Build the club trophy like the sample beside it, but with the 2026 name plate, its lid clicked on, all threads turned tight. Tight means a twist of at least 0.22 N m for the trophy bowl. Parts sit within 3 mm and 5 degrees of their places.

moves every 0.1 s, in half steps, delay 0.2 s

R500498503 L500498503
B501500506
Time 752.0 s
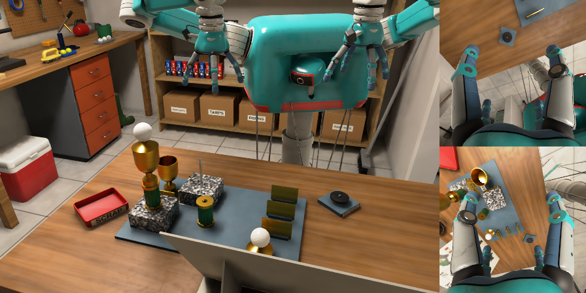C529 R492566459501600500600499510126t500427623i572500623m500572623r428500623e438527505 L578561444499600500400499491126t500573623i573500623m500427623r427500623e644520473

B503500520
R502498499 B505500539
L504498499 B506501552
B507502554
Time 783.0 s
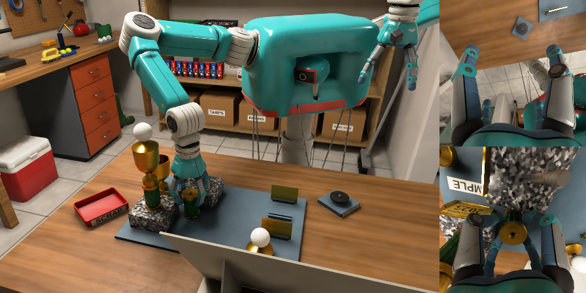C529 R477629419500600500564500423045t500471623i529500623m500529623r471500623e445540473 L597561442499600500404499472126t500573623i573500623m500427623r427500623e655520483

Rt500514494i479500490m500478490r523500490
Rt500511496i484500493m500484493r517500493
R500492503t500510496i483500493m500483493r518500493
R499472501500494500500t500511495i482500492m500481491r520500491
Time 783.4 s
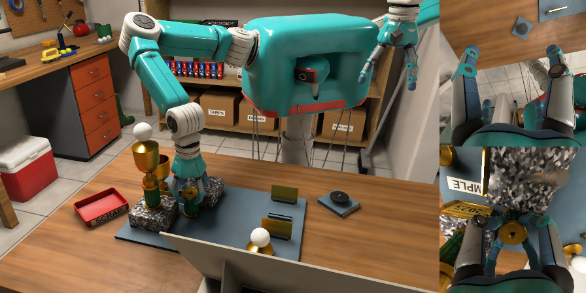C529 R477629419500600500564500423032t500477622i522500622m500523622r477500622e445540473 L597561442499600500404499472126t500573623i573500623m500427623r427500623e655520483

R500450500500486500500
R501442501500476500500
R500442503500466500500t500513494i480500490m500479490r522500489
R498446504500462500500t500515493i477500488m500476488r525500487
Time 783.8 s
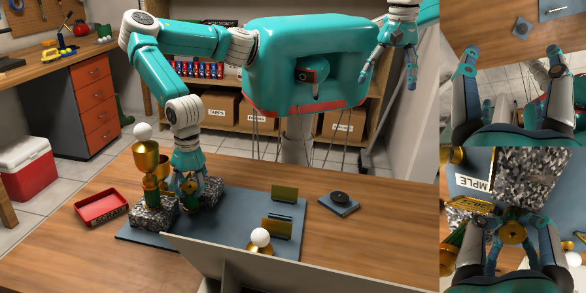C529 R477624419500600500567500426031t500478622i521500622m500523622r477500622e444539474 L597561442499600500404499472126t500573623i573500623m500427623r427500623e655520483

R501448504500462500500t500517492i475500486m500474486r527500485
R504448507501462501500
R504448510501462501500t500516492
R505450514500464500500
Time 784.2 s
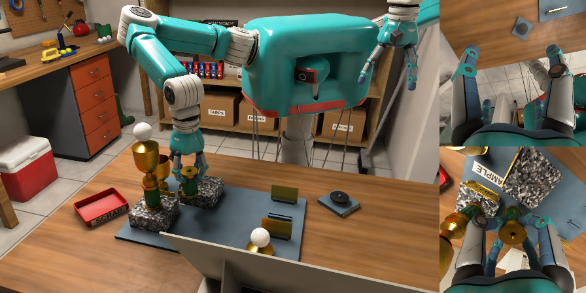C529 R477612420500600500586500450030t500478622i521500622m500522622r477500622e443536478 L597561442499600500404499472126t500573623i573500623m500427623r427500623e655520483

R505450517500464500500
R507452523500462500500
R511458528500462500500
R511464533500462500500
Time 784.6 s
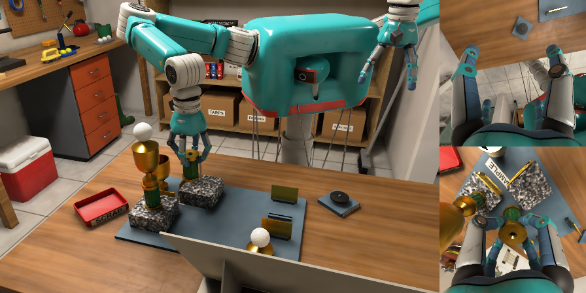C529 R478603422500600500596500472030t500478622i521500622m500522622r477500622e441534482 L597561442499600500404499472126t500573623i573500623m500427623r427500623e655520483

R513470539501464501500
R514474546501472501500
R517480549501480499500
R512492537501488499500
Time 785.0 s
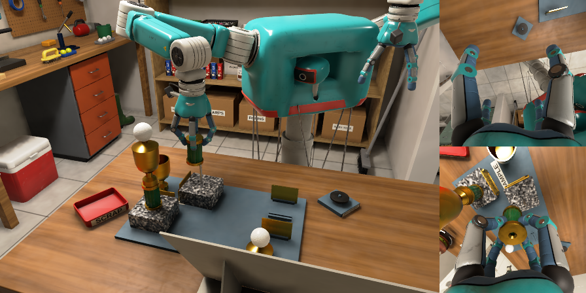C529 R481595429499600499600501501030t500478622i521500622m500522622r477500622e439533487 L597561442499600500404500472126t500573623i573500623m500427623r427500623e655520483

R506504522
R502508509
R501504504
R500500503
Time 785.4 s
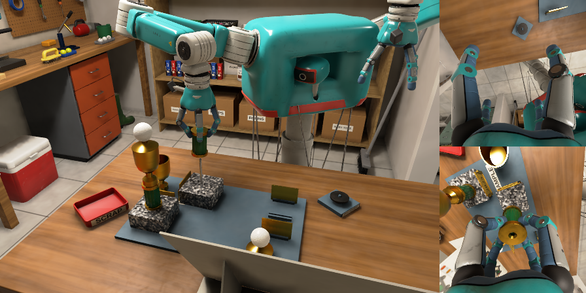C529 R484594437499600500599501511030t500478622i521500622m500522622r477500622e438533492 L597561443499600500404499472126t500573623i573500623m500427623r427500623e655520483

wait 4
Ri475501486r527501485
R501498501i475501486r527501485
Ri475501486r527501485
Ri475501486r527501485
Ri475501486r527501485
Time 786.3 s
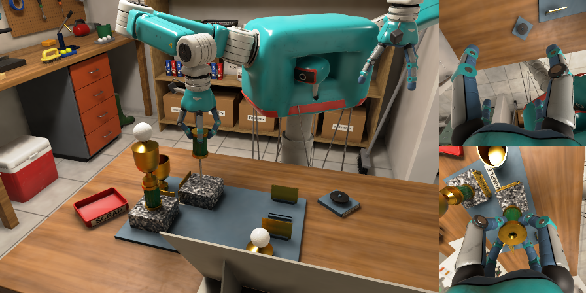C529 R484595437499600500599501511030t500478622i521500622m500522622r477500622e438533492 L597561442499600500404499472126t500573623i573500623m500427623r427500623e655520483

Ri475502486r527502485
R499500501499500499500i475502486r527502485
R497508505497500494500i475502486r527502485
R497512505497500494500i475502486r527502485
R498514504i475502486r527502485
R500516503i475502486r527502485
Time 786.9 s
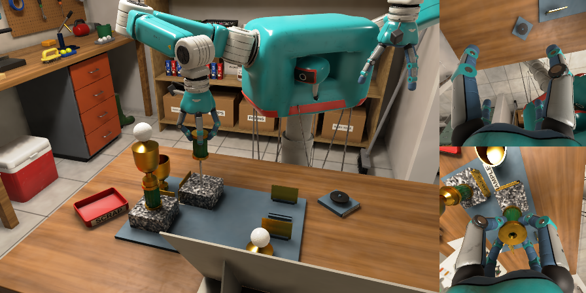C529 R483597438502600499599498511030t500478622i521500622m500522622r477500622e438533493 L597561442499600500404499472126t500573623i573500623m500427623r427500623e655520483

R500520503i475502486r527502485
R500528503i475502487r527502485
R500536503i475502487r527502485
R500540500i475502486r527502485
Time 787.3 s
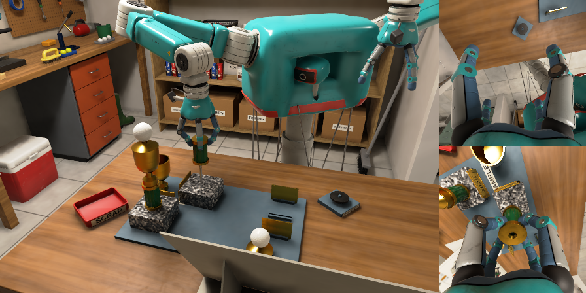C529 R483601438502600499599498511030t500478622i521500622m500522622r477500622e437534493 L597561442499600500404499472126t500573623i573500623m500427623r427500623e655520483

R501542501i475502486r527502485
R500544503i475502486r527502485
R500542503i475502486r527502485
R500534503i475502486r527502485
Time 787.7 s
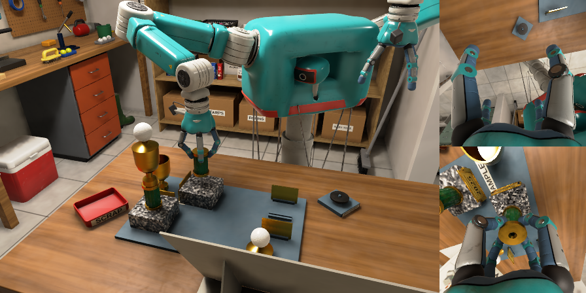C529 R483610438502600499599498511030t500478622i521500622m500522622r477500622e438534491 L597561442499600500404499472126t500573623i573500623m500427623r427500623e655520483

R501522501i475502486r527502485
R500512503i475502486r527502485
R500504503i475502486r527502485
Ri475502486r527502485
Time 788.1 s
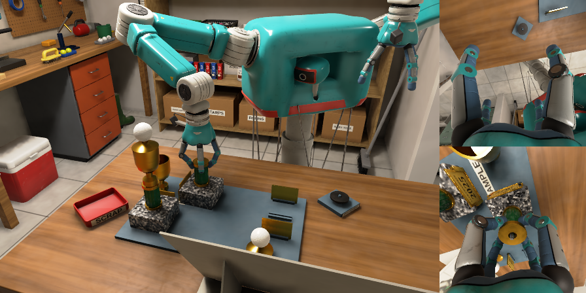C529 R483618438502600499599498511030t500478622i521500622m500522622r477500622e438536488 L597561442499600500404499472126t500573623i573500623m500427623r427500623e655520483

Ri475502486r527502485
Ri475502486r527502485
Rt500508496i487501494m500486494r515501494
Rt500499500i499500500m500499500r501500500
Rt500499500i501500500m500501500r499500500
Rt500498500i502500500m500503500r498500500
Rt500497500i503500500m500503500r497500500
Rt500494500i507500500m500506500r495500500
Rt500494500i507500500m500506500r494500500
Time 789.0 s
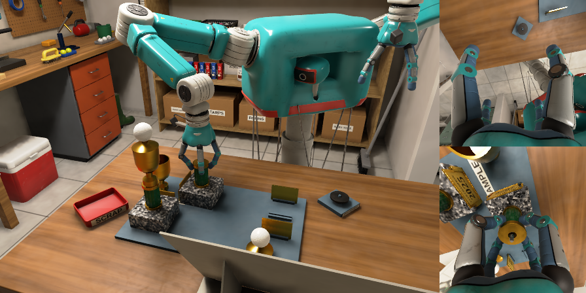C529 R483618438502600499599498511035t500476622i523500622m500524623r475500623e439536488 L597561442499600500404499472126t500573623i573500623m500427623r427500623e655520483

Rt500496501i506500501
Rt500498501
Ri502500501m500502501
R500484500500496500500t500491500i510500500m500509500r491500500
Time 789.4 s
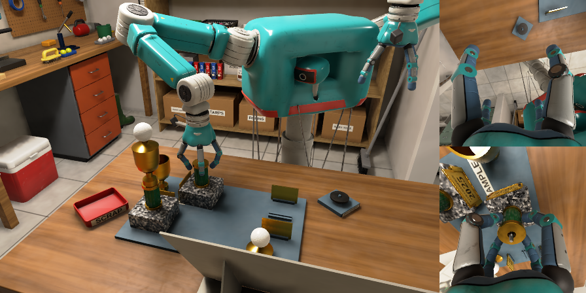C529 R483618438502600499599498511046t500470622i529500622m500529623r470500623e439536488 L597561442499600500404499472126t500573623i573500623m500427623r427500623e655520483

R500462500500490500500t500488500i513500500m500513500r488500500
R494450503500482500500t500489500m500511500
R483450508500472500500
R470464511500466500500
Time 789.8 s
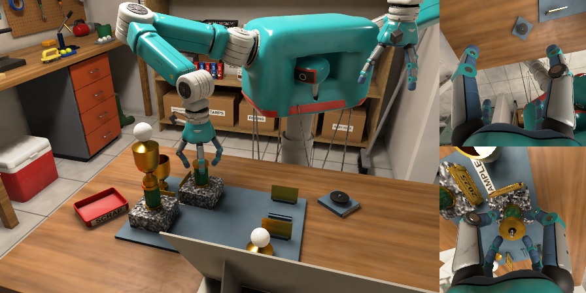C529 R483615437502600499599498514061t500462623i537500623m500537623r463500623e438535489 L597561442499600500404499472126t500573623i573500623m500427623r427500623e655520483

R460480515500464500500
R454492517501462501500
R451498517500462503500
R451500517499464501500
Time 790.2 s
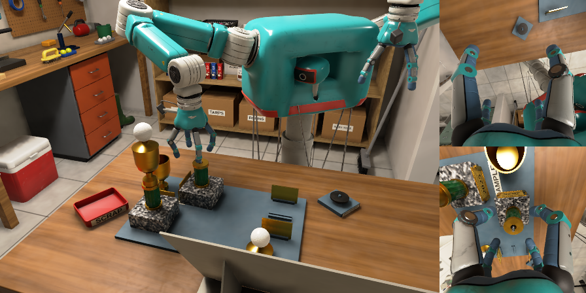C529 R478607440502600499593498537073t500456623i543500623m500543623r457500623e437534497 L597561442499600500404499472126t500573623i573500623m500427623r427500623e655520483

R451500517500464500500
R451500517501464501500
R452498516501464501500
R451502517501466501500
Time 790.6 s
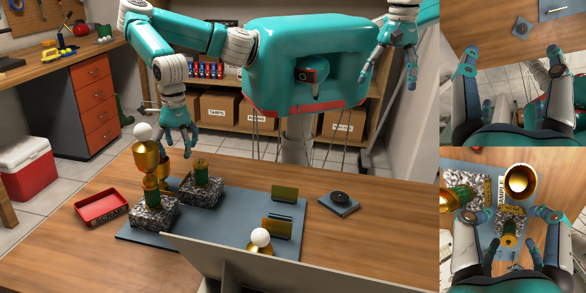C529 R467608443502600499579499561073t500456623i543500623m500543623r457500623e435533505 L597561443499600500404499472126t500573623i573500623m500427623r427500623e655520483

R447506518501474501500e497502532
R458512516499484501500
R478516509
R491514505500498500500
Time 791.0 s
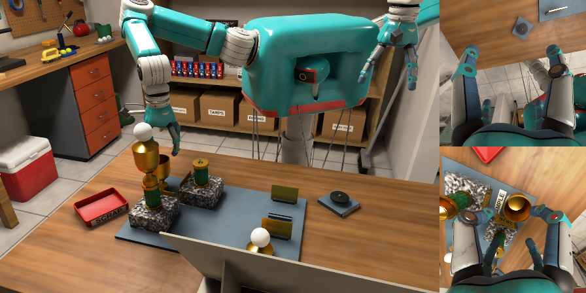C529 R456609447501600500563499578073t500456623i543500623m500543623r457500623e435532512 L597561442499600500404499472126t500573623i573500623m500427623r427500623e655520483

R497508500
hold
hold
hold
